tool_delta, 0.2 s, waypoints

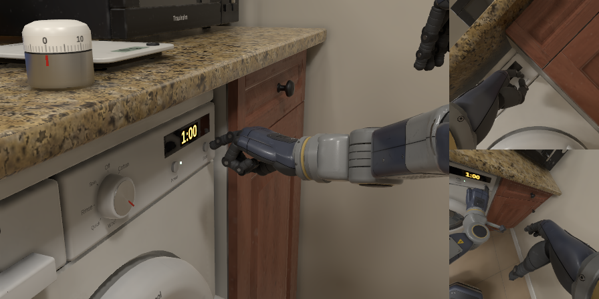R 293 95 642, 0 100 0, -38 0 93, 96, tips 15 -12 123, 21 106 124, 4 106 125, -13 107 122, -28 104 102. L 10 280 732, -60 74 31, 54 66 -52, 0, tips 32 -78 95, 28 -114 120, 5 -40 64, -10 -37 59, -22 -38 54. Camera 1003, 0 30 95, 100 1 0

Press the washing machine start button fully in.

R500500500500500500500 L498529474500500500500t500500500i500501500m500500500r500499500l501501500
